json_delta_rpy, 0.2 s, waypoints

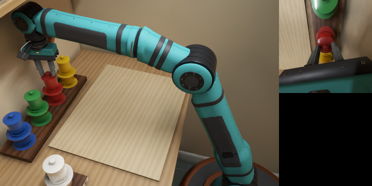R 839 237 169, 0 0 -100, 87 50 0, 34. Camera 125 653 768, 41 -60 -69, -83 -56 0

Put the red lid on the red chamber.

{"arm": {"position": {"x": 0.2, "y": 0.5, "z": -0.5}, "rotation": {"roll": -0.1, "pitch": 0.1, "yaw": 0.0}}}
